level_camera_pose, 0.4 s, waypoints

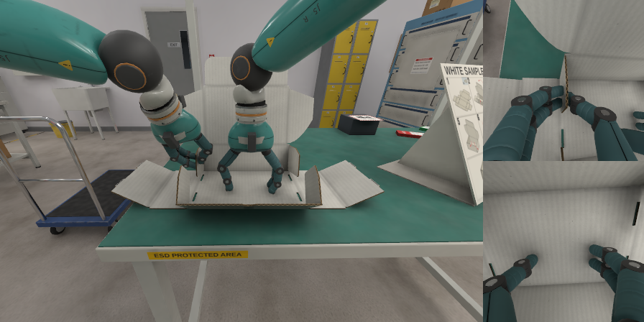R 20 222 338, 2 100 0, 100 -2 0, 78, tips 0 -48 144, 12 47 146, -12 47 146. L -107 182 387, 15 84 52, 99 -13 -7, 0, tips 0 7 145, 12 -5 143, -12 -7 148. Base. Head 0 26. Camera 241, 0 43 90, 100 0 0
R505556334502600500600498500078t500500500i500500500m500500500 L473545347515584552599487493000t500500500i500500500m500500500 B500500500 E500500

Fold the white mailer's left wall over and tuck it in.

R506560334505600499600495500078t500500501i500501501m500501500 L473550344515587547599487494000t500469480i500517493m500528483
